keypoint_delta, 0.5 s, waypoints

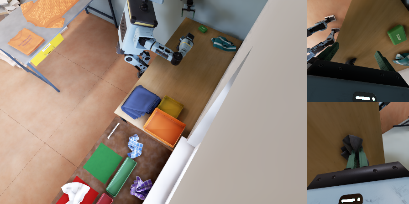R 244 1645 1369, -33 90 29, -67 -44 59, 9. L 331 1545 1678, -5 97 -24, 98 0 -22, 110. Base. Camera 1725, -3 92 39, 100 3 0

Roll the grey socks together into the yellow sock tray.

R538525478457477523465472513 L500500500 B500500500
